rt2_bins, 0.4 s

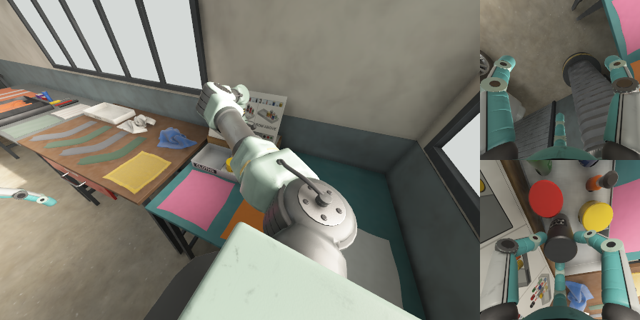R 425 -681 167, 0 0 -100, 62 79 0, 49, tips 0 -32 146, 29 16 146, -28 16 146. L 550 46 348, 0 0 -100, 0 -100 0, 142, tips 0 82 147, 71 -41 147, -71 -41 147. Base. Head -60 42. Camera 69 -75 664, 37 -64 -67, -87 -50 0

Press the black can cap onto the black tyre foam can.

0 128 128 128 128 128 128 139 128 121 128 133 132 128 123 132 128 128 128 128 128 128 128 0 128 128 128 128 128 128 128 128 128 128 128 128 128 128
